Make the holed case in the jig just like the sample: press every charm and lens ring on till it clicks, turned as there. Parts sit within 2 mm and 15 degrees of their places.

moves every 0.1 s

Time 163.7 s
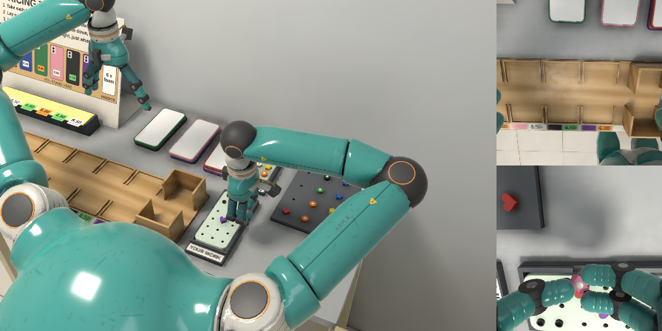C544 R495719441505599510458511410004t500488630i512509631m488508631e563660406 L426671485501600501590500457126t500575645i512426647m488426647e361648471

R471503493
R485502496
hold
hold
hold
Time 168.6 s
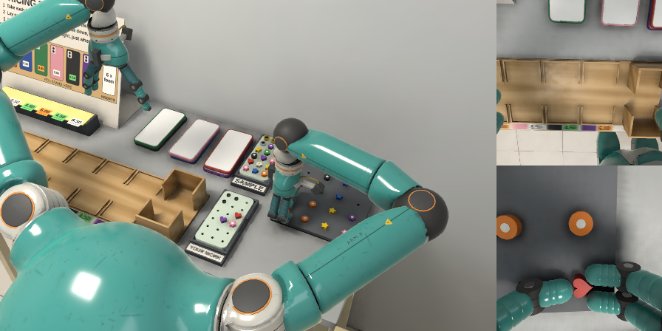C544 R521731451500600500456500410008t500487629i512512631m488512630e572670398 L426671485501600501590500457126t500575645i512426647m488426647e361648471

Rt500504500i500495500m500495500
Rt500498500i500495500m500495500
Rt500498500i500501500m500495500
R500501500t500500499i500499499m500500499
R501497501t500504498i500499499m500500499
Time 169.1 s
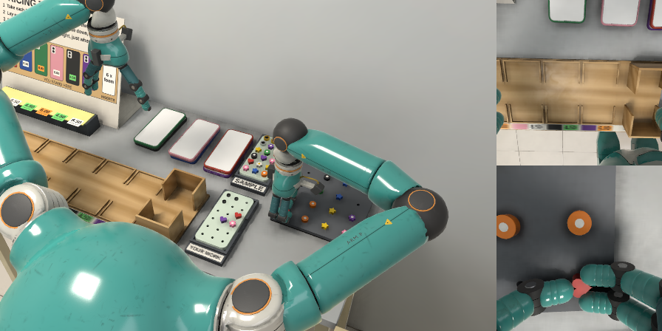C544 R521731451500600500456500410004t500487629i512509630m488507630e572670398 L426671485501600501590500457126t500575645i512426647m488426647e361648471

R500491500i500498499
R498484500
R495479499i500497499m500499499
R486478496m500498499
R475479493
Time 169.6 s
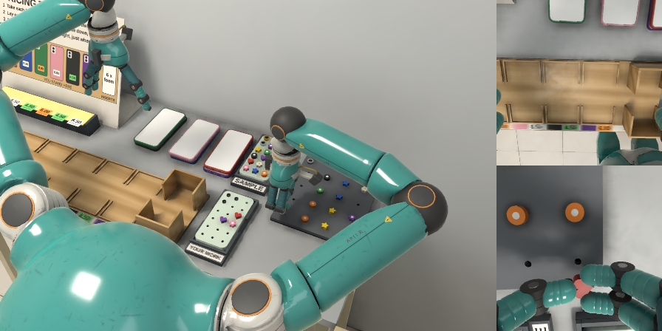C544 R517722450500600500456500410003t500489629i512509630m488508630e571667398 L426671485501600501590500457126t500575645i512426647m488426647e361648471

R464488490e486488516
R455496488500499500500e482488521
R453500487e479493525
R452501488e476494527
R452501488
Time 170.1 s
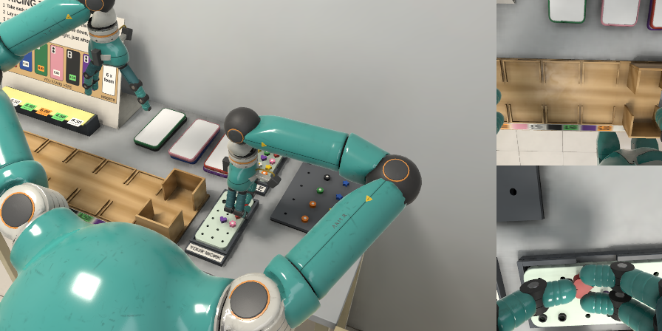C544 R494719444500600500457500410002t500489629i512509630m488508630e560661410 L426671485501600501590500457126t500575645i512426647m488426647e361648471

R454503488500499500500
R463505490
R474507493
R487505496
hold
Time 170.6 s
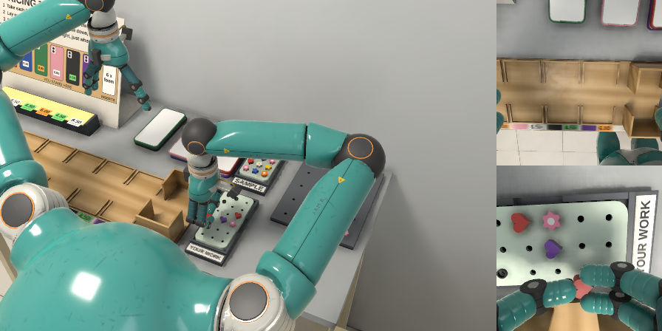C544 R476721439500600500458500409002t500489629i512509630m488508630e548660421 L426671485501600501590500457126t500575645i512426647m488426647e361648471

hold
hold
R499507501
R499514501
R499513501
